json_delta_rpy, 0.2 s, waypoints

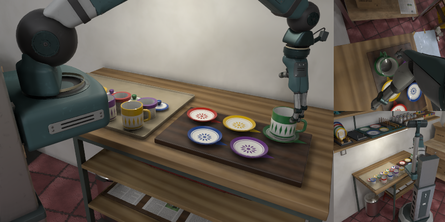R 659 -206 150, 35 49 -80, -45 -66 -60, 96, tips 16 -26 116, 21 132 105, 4 133 107. Base. Camera -105 -607 484, 55 71 -44, 79 -61 0

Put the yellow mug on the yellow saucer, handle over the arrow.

{"arm": {"position": {"x": 0.1, "y": 0.0, "z": 4.9}, "thumb": {"thumb_x": -2.0, "thumb_y": -10.0, "thumb_z": -9.0}, "index": {"index_x": -0.1, "index_y": -1.3, "index_z": 0.8}, "middle": {"middle_x": 0.0, "middle_y": -2.8, "middle_z": 0.6}}, "base": {"forward": 0.1, "left": 0.0, "turn_left": 0.0}}
